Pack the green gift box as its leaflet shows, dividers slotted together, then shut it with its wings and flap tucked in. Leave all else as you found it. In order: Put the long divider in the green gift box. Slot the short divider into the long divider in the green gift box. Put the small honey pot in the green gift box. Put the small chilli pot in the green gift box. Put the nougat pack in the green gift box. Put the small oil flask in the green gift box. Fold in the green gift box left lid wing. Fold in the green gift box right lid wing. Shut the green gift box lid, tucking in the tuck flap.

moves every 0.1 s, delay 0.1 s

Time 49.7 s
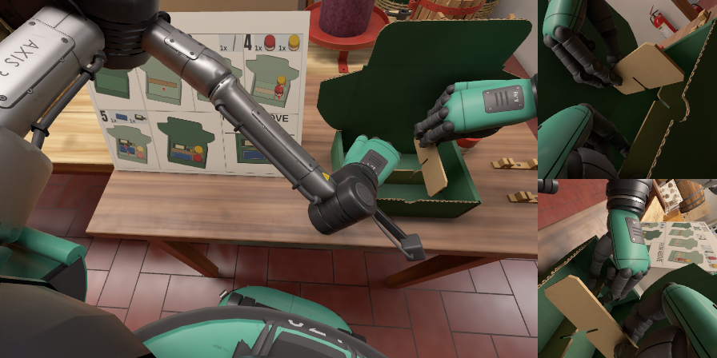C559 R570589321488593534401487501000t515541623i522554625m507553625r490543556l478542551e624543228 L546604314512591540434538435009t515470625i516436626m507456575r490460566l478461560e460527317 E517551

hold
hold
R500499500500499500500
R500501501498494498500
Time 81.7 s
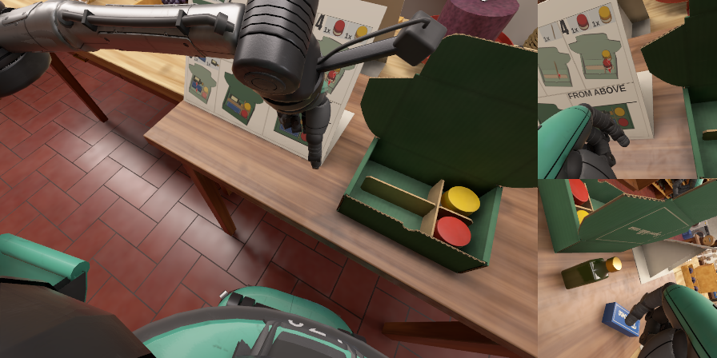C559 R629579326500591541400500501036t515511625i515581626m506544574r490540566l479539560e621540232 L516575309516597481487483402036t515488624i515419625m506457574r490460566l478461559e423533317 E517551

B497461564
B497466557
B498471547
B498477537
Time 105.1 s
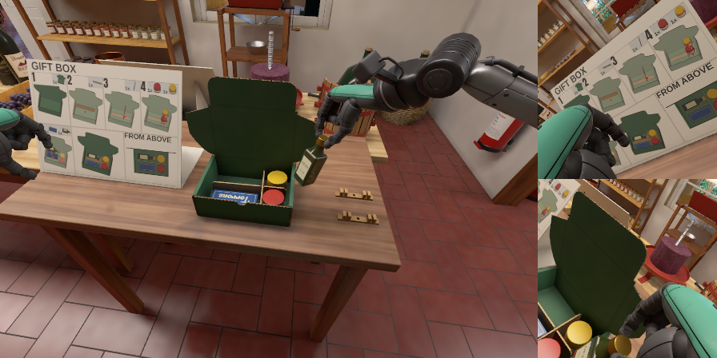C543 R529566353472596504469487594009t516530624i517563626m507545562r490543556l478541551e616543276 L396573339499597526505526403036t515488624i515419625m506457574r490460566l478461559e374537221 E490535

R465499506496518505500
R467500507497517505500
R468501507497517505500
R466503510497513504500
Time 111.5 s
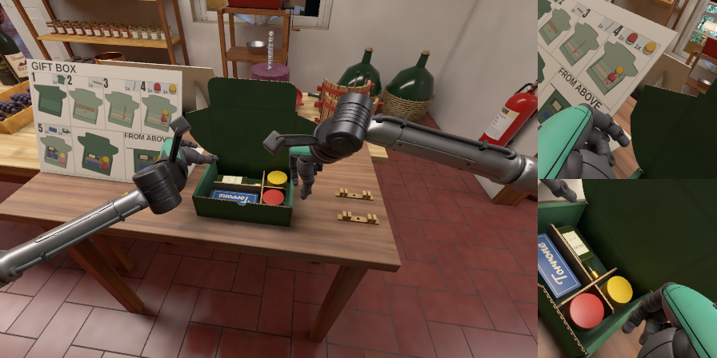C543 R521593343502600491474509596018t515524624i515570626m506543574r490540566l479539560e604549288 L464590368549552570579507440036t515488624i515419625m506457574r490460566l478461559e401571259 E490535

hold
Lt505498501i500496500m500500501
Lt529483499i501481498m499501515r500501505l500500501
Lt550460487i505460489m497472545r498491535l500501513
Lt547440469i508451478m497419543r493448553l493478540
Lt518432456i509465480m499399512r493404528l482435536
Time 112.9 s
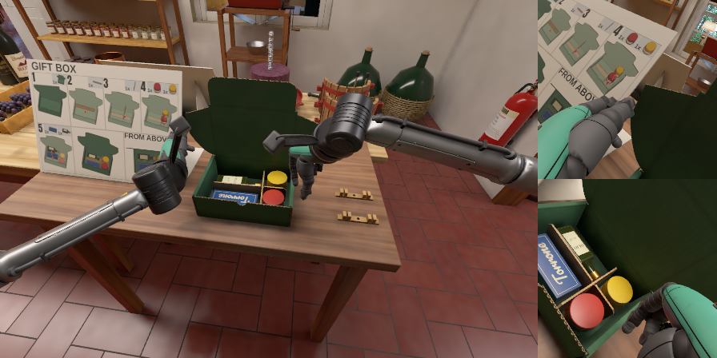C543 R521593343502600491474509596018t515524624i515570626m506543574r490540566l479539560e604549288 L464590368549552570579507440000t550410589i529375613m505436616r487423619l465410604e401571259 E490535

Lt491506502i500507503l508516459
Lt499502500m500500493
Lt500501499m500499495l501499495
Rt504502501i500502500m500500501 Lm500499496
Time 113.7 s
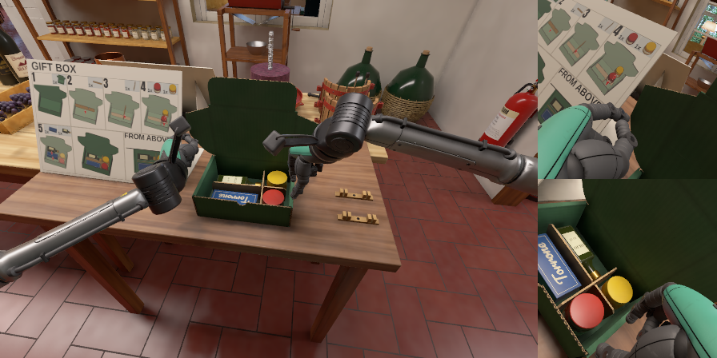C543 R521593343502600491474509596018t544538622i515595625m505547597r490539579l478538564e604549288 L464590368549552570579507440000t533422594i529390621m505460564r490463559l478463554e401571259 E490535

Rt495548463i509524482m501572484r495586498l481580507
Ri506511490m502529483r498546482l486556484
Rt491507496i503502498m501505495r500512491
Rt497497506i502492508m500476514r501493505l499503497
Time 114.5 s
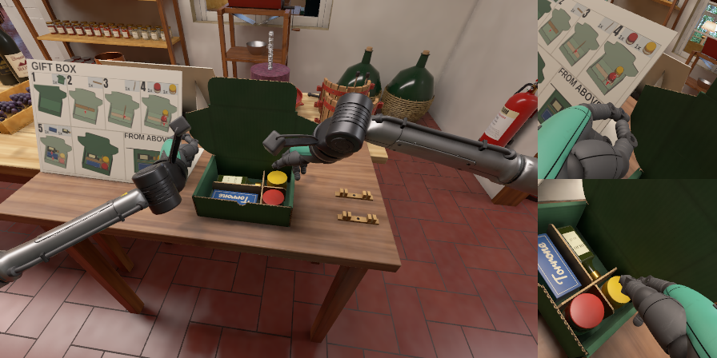C543 R521593343502600491474509596000t552591589i529625614m505564616r487577619l463593603e604549288 L464590368549552570579507440000t533422594i529390621m505460564r490463559l478463554e401571259 E490535

Rt490494501i500492504m500497481l509484460
Rt499498500i499494502m500500493l502500483
Rt501497501m500501494l501501494
R501504499t500498501r500501499
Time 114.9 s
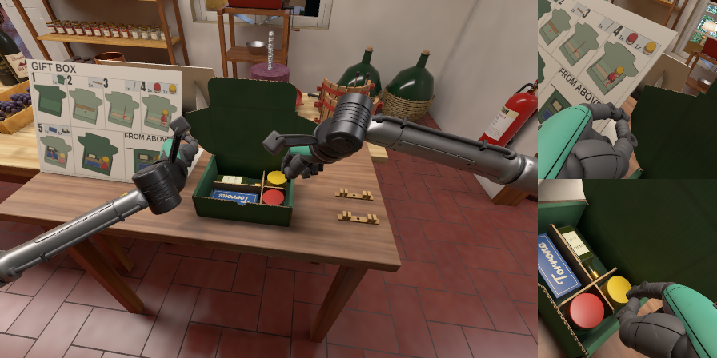C543 R521593343502600491474509596000t533580594i529612621m505539568r490537559l478538557e604549288 L464590368549552570579507440000t533422594i529390621m505460564r490463559l478463554e401571259 E490535

R502512497t500499500
R503518496t499500500
R503517498
R503514499
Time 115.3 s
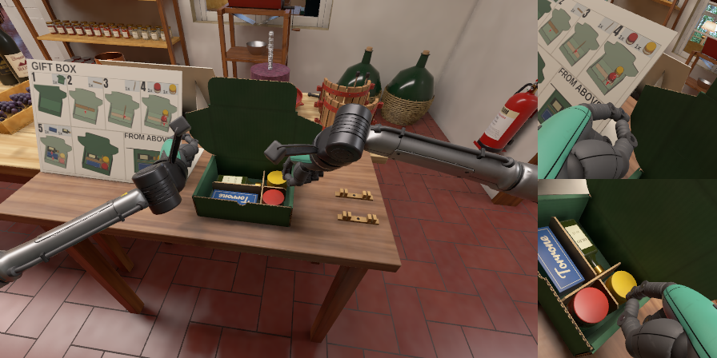C543 R521597342502600491474509596000t533578594i529610621m505540564r490538558l478538554e605550287 L464590368549552570579507440000t533422594i529390621m505460564r490463559l478463554e401571259 E490535

R505511499
R508506498
R510502498
R512500498i500499501
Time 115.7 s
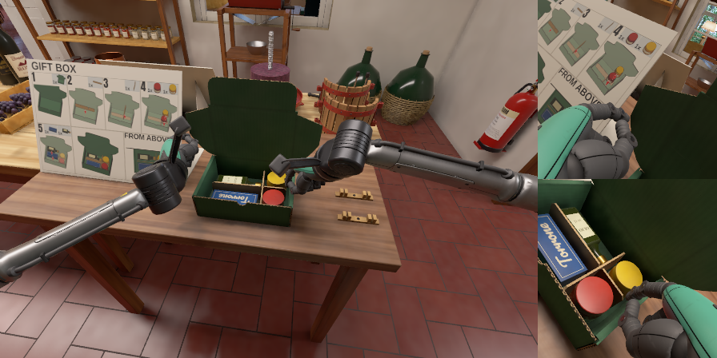C543 R524602342502600491474509596000t532578594i529610621m505540564r490538558l478538554e606551285 L464590368549552570579507440000t533422594i529390621m505460564r490463559l478463554e401571259 E490535

R515500499i498498501
R512494499
R504482500i497497502
R501477503503500501500i497497501
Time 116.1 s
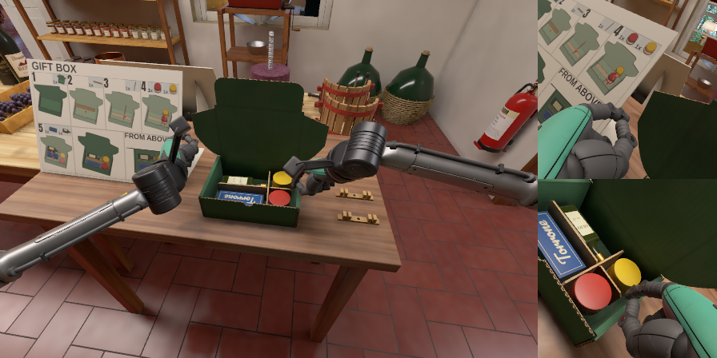C543 R528601341502600491473509596000t532578594i530611621m505540564r490538558l478538554e610550282 L464590368549552570579507440000t533422594i529390621m505460564r490463559l478463554e401571259 E490535

R505482505509500503500i498498501
R513491507514500504500i500500499
R518497509517499505500i501501499
R520500510518498506500
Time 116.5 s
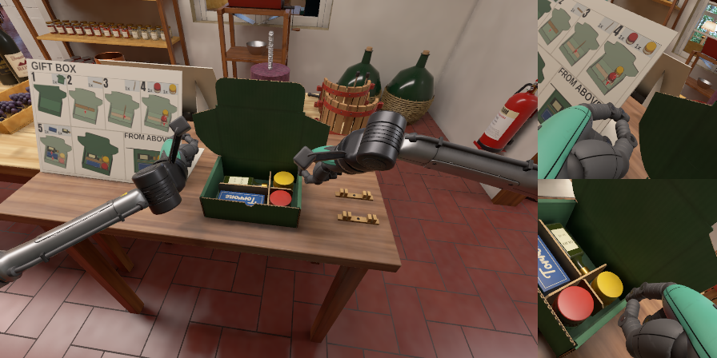C543 R531594344499600503473496596000t532578594i528609622m505540564r490538558l478538554e614548278 L464590368549552570579507440000t533422594i529390621m505460564r490463559l478463554e401571259 E490535

R521502509518499506500i501501500
R521502509518499506500
R521502510518499506500
R521502510518499506500
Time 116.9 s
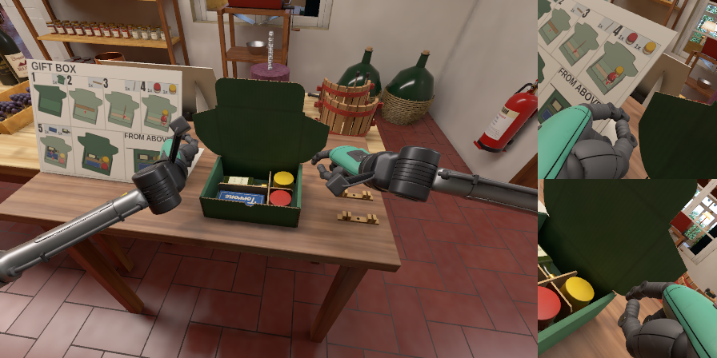C543 R539594349491595530473469591000t532578595i529610621m505540564r490538558l478538554e622545266 L464590368549552570579507440000t533422594i529390621m505460564r490463559l478463554e401571259 E490535

R521503510518499506500
R520503510517499505500
R517502509516499504500
R511501506512499503500
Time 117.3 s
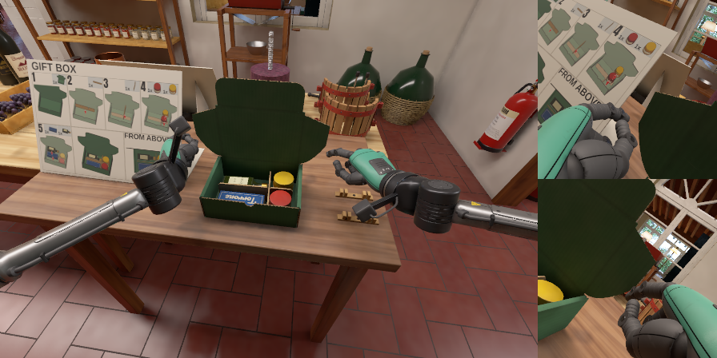C543 R548595354483583553475444579000t532578595i529610621m505540564r490538558l478538554e625542258 L464590368549552570579507440000t533422594i529390621m505460564r490463559l478463554e401571259 E490535

R505500502
R501500501501500501500
hold
R500499500
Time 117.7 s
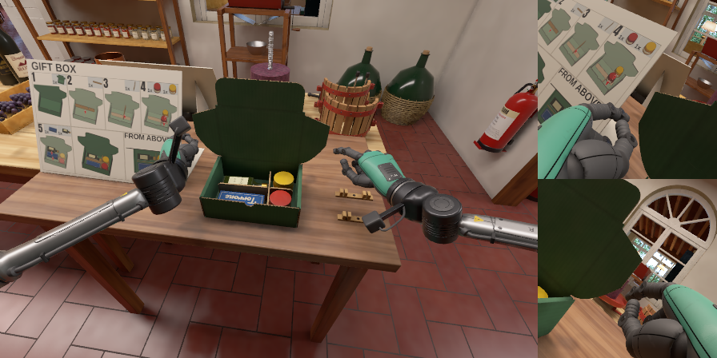C543 R551595356480577561476436573000t532578595i529610621m505540564r490538558l478538554e625542257 L464590368549552570579507440000t533422594i529390621m505460564r490463559l478463554e401571259 E490535

R500499504 L500500503
R500499511 L500500509
R500500517 L501500514
R500500520 L504500517
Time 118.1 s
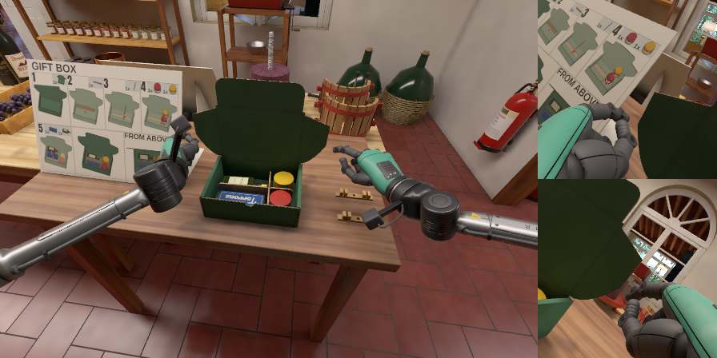C543 R551595359480577561476436573000t532578595i529610621m505540564r490538558l478538554e625543258 L464590370549552570579507440000t533422594i529390621m505460564r490463559l478463554e401571260 E490535

R497499517 L507499514500499500500
R491499510 L511499508e510498510
R488499504 L512499502
R489499501e496502508 L511499498
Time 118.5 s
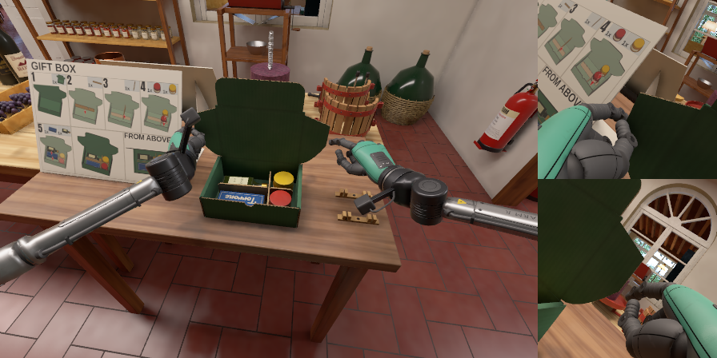C543 R549595365479577561476436573000t532578595i529610621m505540564r490538558l478538554e623547262 L467590375548552570580507440000t533422594i529390621m505460564r490463559l478463554e406571264 E490535

R491499497 L508500495
R494499493 L505500491
R496500488 L504499488
R495500487 L504499486i500505502
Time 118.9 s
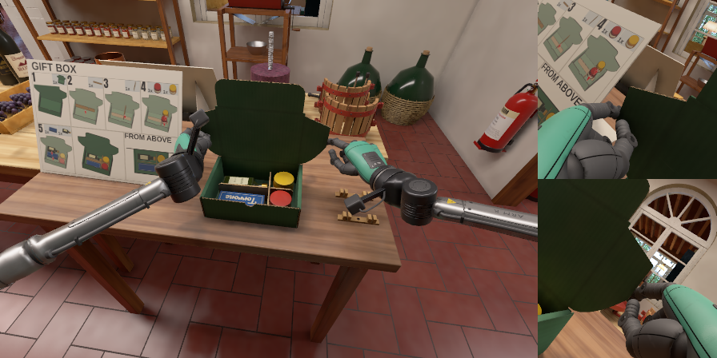C543 R546595365480577561477436573000t532578595i527609622m505540564r490538558l478538554e622548264 L470590374548552571580507441000t533422594i529386620m505460564r490463559l478463554e407571264 E490535

R493500487i503501500 L505500486500502501500i500506502
R491500487 L506500486500502502500i501507503
R490500488i504502499 L506501486502505505500
R489500489i505502499 L505503485504510510500i502507503
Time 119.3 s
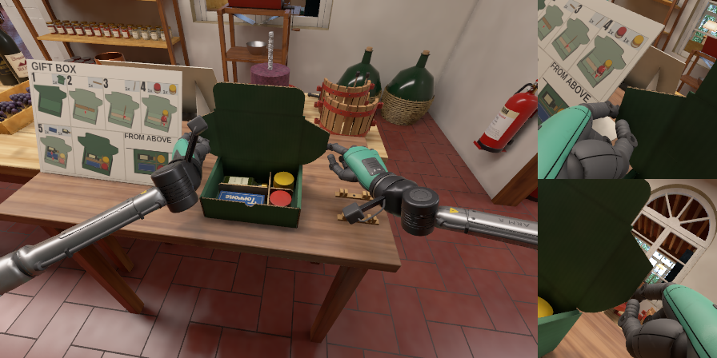C543 R544595360480577561477436573000t532578595i526609622m505540564r490538558l478538554e623547262 L470590368547553570580508440000t533422594i527385619m505460564r490463559l478463554e405572262 E490535

R489500490i505502499 L503506486505513514500i502509504e485493491
R488500491i505502499 L502507487505514515500i502510504
R491500494 L502505490504511512500i502510504
R495500497i503501499 L503503495502506506500
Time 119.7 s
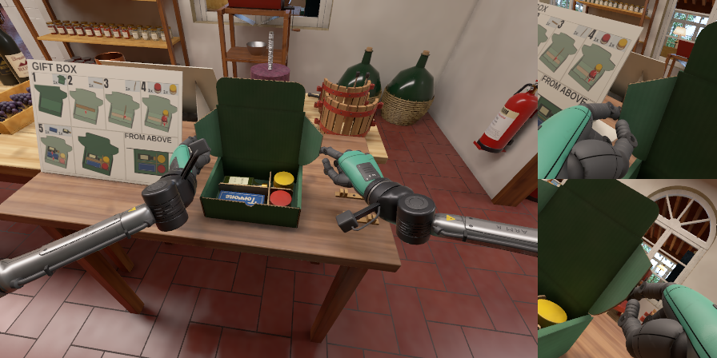C543 R540595356480576561477436573000t532578595i529610621m505540564r490538558l478538554e623548263 L471592363548557567567525430000t533422594i529389621m505460564r490463559l478463554e399570258 E490535

hold
R499500499 Li500505501
Ri501501500 Li499504501
Ri500501500
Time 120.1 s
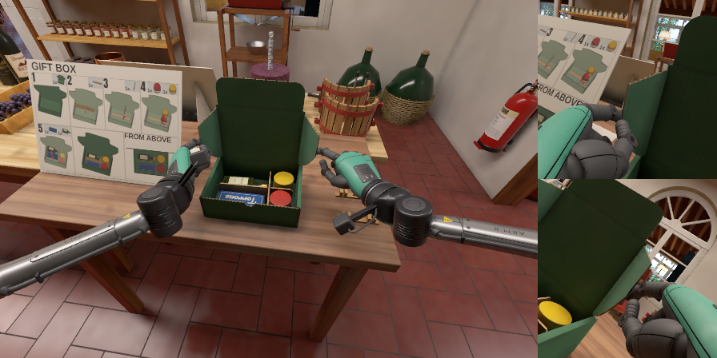C543 R539595355480577561476436573000t532578595i531610621m505540564r490538558l478538554e622548263 L471593361549558566562530428000t533422594i530395623m505460564r490463559l478463554e398570257 E490535

R500500500 Li499501500
R500500500 L500500500500501501500i499500500
R496500498 L500502497502505506500i500499500
R491500496i500500499 L500504493504510511500i500498499
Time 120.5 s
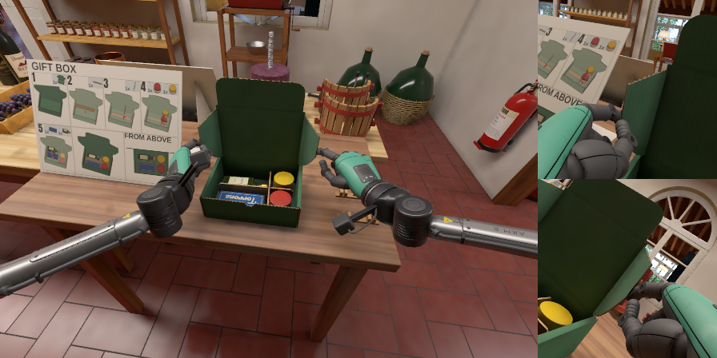C543 R539595355480577561476436573000t532578595i530611621m505540564r490538558l478538554e622548263 L471593361549558565562530427000t533422594i528396623m505460564r490463559l478463554e398570257 E490535

R489500495 L500504492505512514500i501498499
R489500495 L499504493505512515500i501498499
R489499496i501499500 L499503494505513515500
R490499497 L499502495506513514500i501499500e490488496
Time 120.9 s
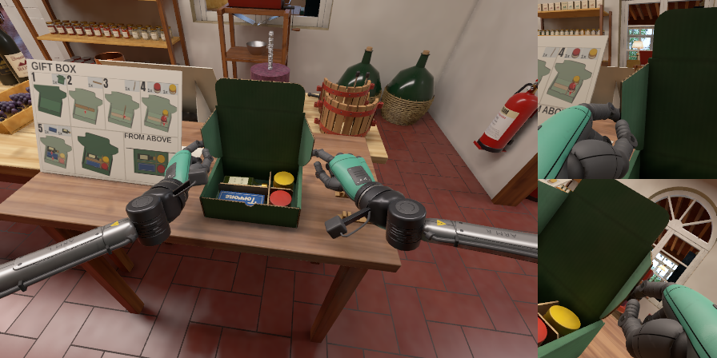C543 R535595353480577561476436573000t532578595i528609621m505540564r490538558l478538554e621550264 L471595358547563562543545421000t533422594i528391622m505460564r490463559l478463554e394567254 E490535

R490499497i501499501 L499501497506513514500
R490500498i501499501 L498501498505513514500i502501500
R491500499i502500500 L497500500505513515500i503501500
R494500500i503502500 L496500501506512515500
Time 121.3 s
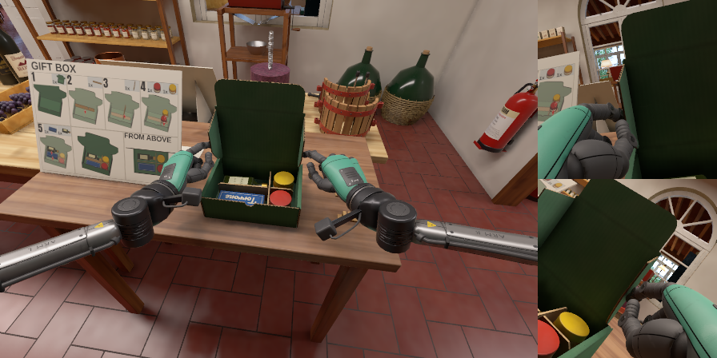C543 R531595352480577561477436573000t532578595i527608622m505540564r490538558l478538554e620552266 L470596357545568558517557420000t533422594i527390621m505460564r490463559l478463554e391563253 E490535

L497499502505512513500
Ri503503499 L500498503504511512500i504501500
R499499499 L501497504504510512500
Ri503503499 L503497505505511512500
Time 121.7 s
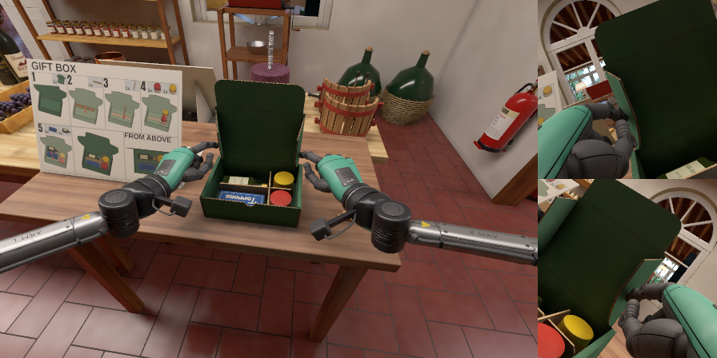C543 R530595352480577561476436573000t532578595i528608622m505540564r490538558l478538554e619553267 L468597358540573556491564424000t533422594i528390621m505460564r490463559l478463554e389559253 E490535

Ri503503499 L503497507505511512500i503501501
Ri503502499 L504497510504510511500
L507497513503508509500i502499500
Ri503502499 L509498514502506508500i501498499
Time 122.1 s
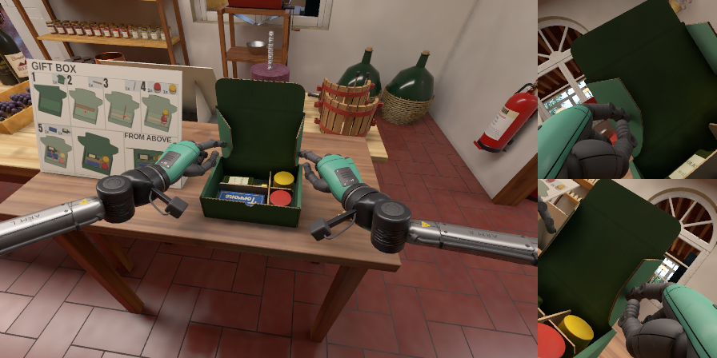C543 R529595352480577561476436573000t532578595i529611621m505540564r490538558l478538554e619553267 L469595361536575555469565431000t533422594i530392622m505460564r490463559l478463554e390555257 E490535

Ri502501499 L509499515501504505500
L508499515i500498499
L507500513500500500500i500497499
Ri501499500 L506501512
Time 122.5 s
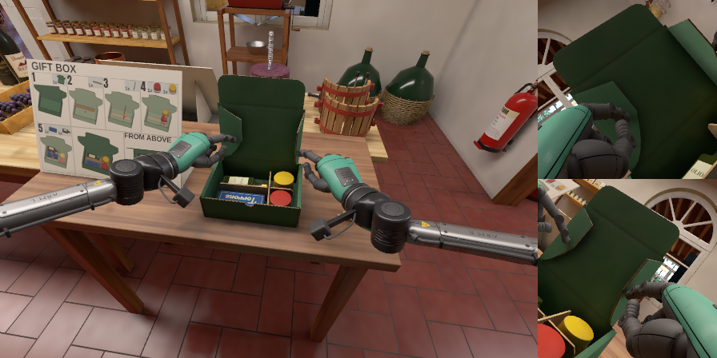C543 R529595352480577561476436573000t532578595i530612620m505540564r490538558l478538554e619553267 L473595367534577555460564435000t533422594i530392622m505460564r490463559l478463554e394552263 E490535

Li499496499
R500500501
R494499503i500499501 L496499492
R488498505i499500501 L492499482i499498499
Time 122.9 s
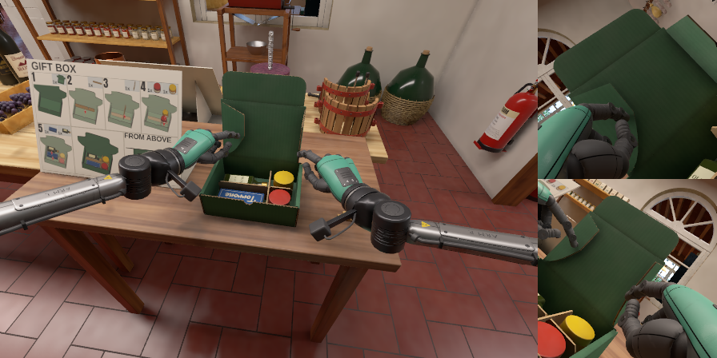C543 R529595352480577561476436573000t532578595i530610621m505540564r490538558l478538554e619553267 L475595370534577555460564435000t533422594i530389621m505460564r490463559l478463554e396553265 E490535

R486498507 L487500477i499499499
R488498510i499500500 L484500475e482497479
R490498513e491503513 L481501473501499500500e481500473
R491499514 L479502471502498499500i501500500e481508467
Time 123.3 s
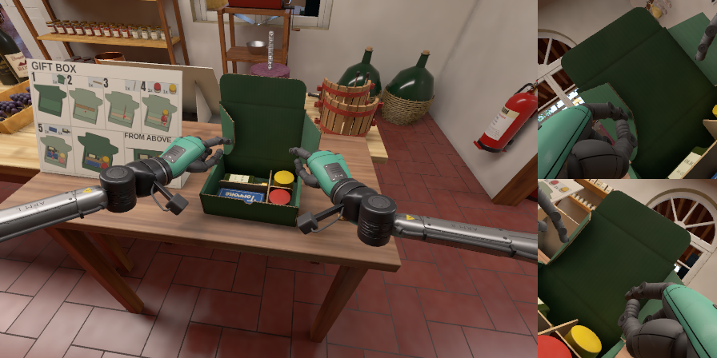C543 R524595356480577561476436573000t532578595i529610622m505540564r490538558l478538554e615556272 L470595361534577555460564435000t533422594i528388621m505460564r490463559l478463554e390552258 E490535

R493499515 L484502472506496497500i501501501e486520464
R495500515 L490502476509494496500i500502501e493528466
R496500514 L495500486507496497500
R498501512
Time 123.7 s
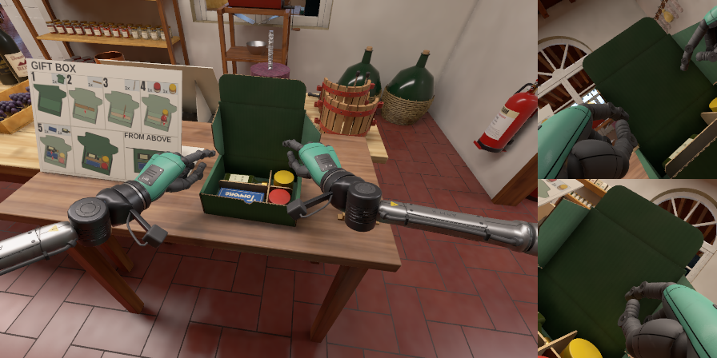C543 R521595362480577561476436573000t532578595i529610621m505540564r490538558l478538554e612557276 L463596350533571563466571438000t533422594i529389621m505460564r490463559l478463554e384559243 E490535

R499501508 L501500500
hold
hold
hold
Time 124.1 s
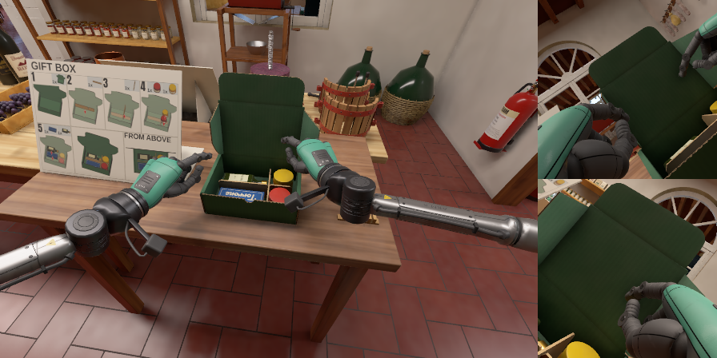C543 R520595365480577561476436573000t532578595i529610621m505540564r490538558l478538554e610558278 L462596349533569565468573439000t533422594i529390621m505460564r490463559l478463554e384561241 E490535

hold
Rl500499501
R500499494
R502499483
R507499475
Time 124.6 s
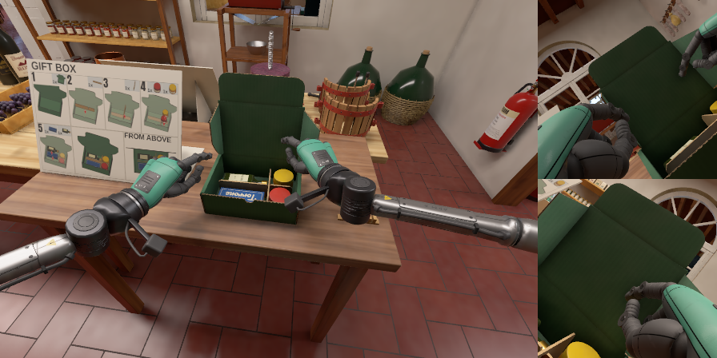C543 R520595364480577561476436573000t532578595i529610621m505540564r490538558l478537555e610558277 L462596349533569565468573439000t533422594i529390621m505460564r490463559l478463554e384561241 E490535

R513500471l500501500
R519499471500499499500
R522496472501498498500
R519490477502497494500
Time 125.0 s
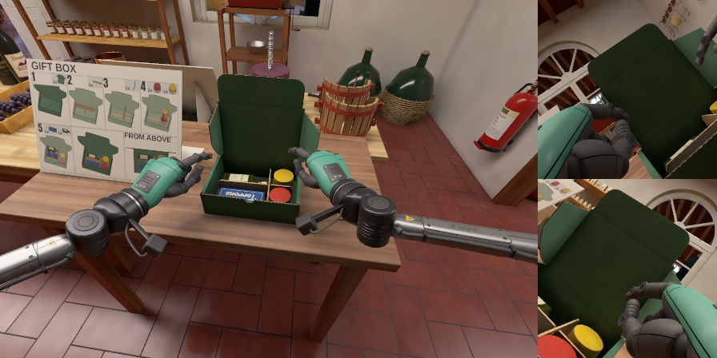C543 R525595353480577561475436573000t532578595i529610621m505540564r490538558l478538555e617555270 L462596349533569565468573439000t533422594i529390621m505460564r490463559l478463554e384561241 E490535

R509483485504495489500
R501477493505492486500
R497473496505491484500
R495472498505492484500
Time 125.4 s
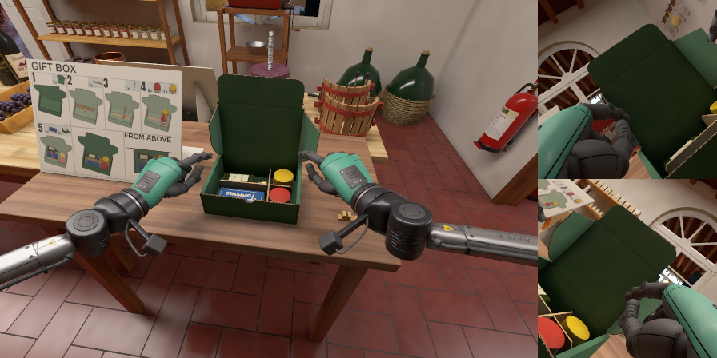C543 R530588346486576564461436567000t532578595i529610621m505540564r490538558l478538555e622547263 L462596349533569565468573439000t533422594i529390621m505460564r490463559l478463554e384561241 E490535

R494471501506492484500
R494470505506491484500
R493471508505491485500
R493471511505492485500 L506499500502498499500
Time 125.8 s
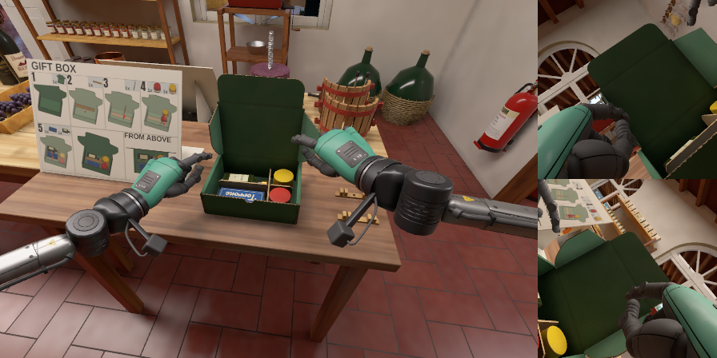C543 R528575346496572569439444555000t532578595i529610621m505540564r490538558l478538555e623544264 L462596349533569565468573439000t533422594i529390621m505460564r490463559l478463554e384561241 E490535

R492470514506492484500e495491514 L518499500505496498500
R492469515506491484500e492491516 L532500500508494496500
R492468515506491484500 L543500501511492495500
R492470515506491485500 L545500505512492495500
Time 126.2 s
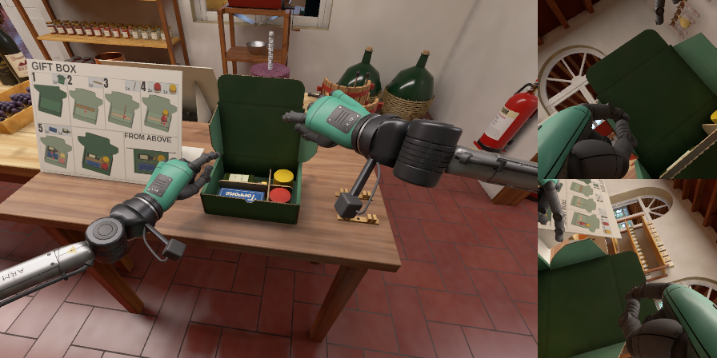C543 R525562352503567575421456542000t532578595i529610621m505540564r490538558l478538555e620541270 L470595349531563571473578443000t533422594i529390621m505460564r490463559l478463554e388567244 E490535

R492470516506491485500 L539500512510493496500e534528520
R492472517506492484500 L530499519506495497500
R492476519506492484500 L521498526503498498500
R491481523506492484500 L514498527
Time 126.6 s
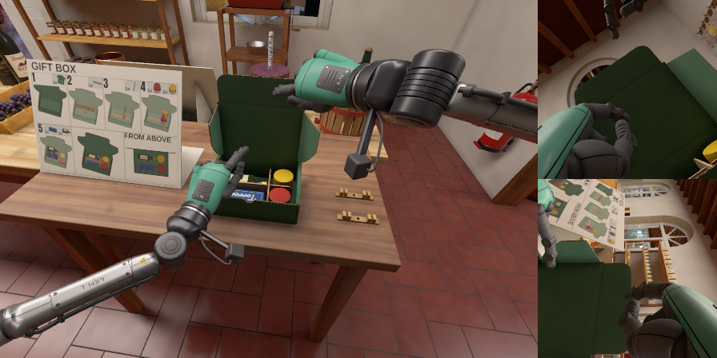C543 R522549359508559581408473528000t532578595i529610621m505540564r490538558l478538555e615537277 L486595354527551582484586452000t533422594i529390621m505460564r490463559l478463554e402579252 E490535

R491485527506491485500 L510498524
R492490530505492486500 L506499518
R495494531504494489500
R498499528503496492500
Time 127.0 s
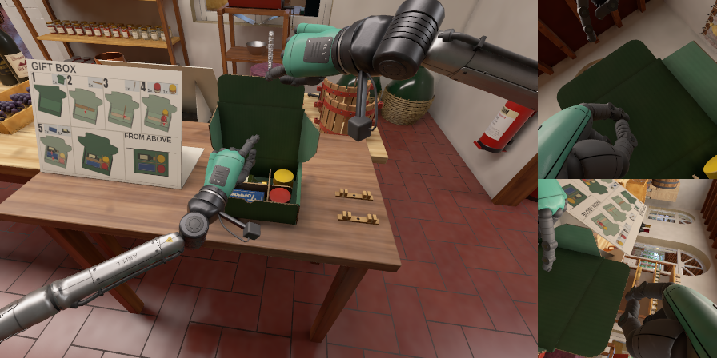C543 R518542371510550586401494515000t532578595i529610621m505540564r490538558l478538555e608534286 L491594365528550582484587453000t533422594i529390621m505460564r490463559l478463554e410580259 E490535

R500503524 L500499499
R502504518e494497505
R502502509e499498501
hold
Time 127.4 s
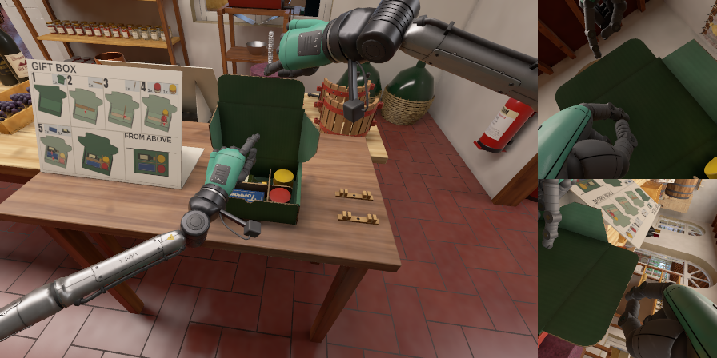C543 R518543382511548587401500512000t532578595i529610621m505540564r490538558l478538555e604533290 L491594365528550582484587453000t533422594i529390621m505460564r490463559l478463554e410580259 E490535

hold
hold
hold
R504498489498503507500
